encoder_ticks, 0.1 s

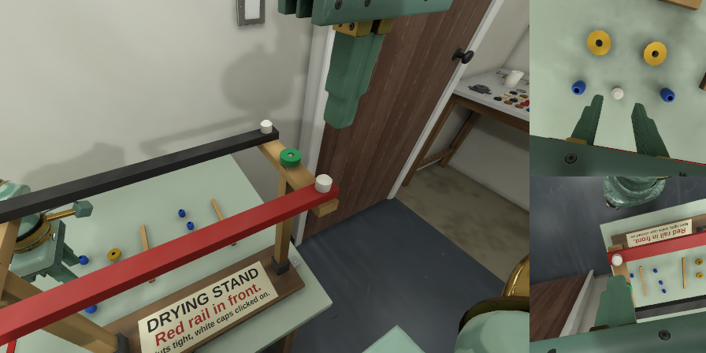R joints 148 48 -86 121 -90 133 32, 292 -191 1240, 2 0 -100, 1 100 0, 0. L joints 92 36 -99 84 -121 91 -68, 546 208 863, 0 0 -100, -100 1 0, 36. Torso joints 298. Base. Head -29 43. Camera 155 -40 1339, 64 -35 -68, -48 -88 0
3728,2599,1066,3421,1022,3561,2411,0,3098,2456,917,3007,672,3086,1270,36,298,0,0,2048,1723,2537

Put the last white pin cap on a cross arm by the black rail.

3727,2599,1065,3421,1022,3561,2411,0,3087,2455,918,3004,668,3073,1275,36,298,0,0,2048,1725,2537
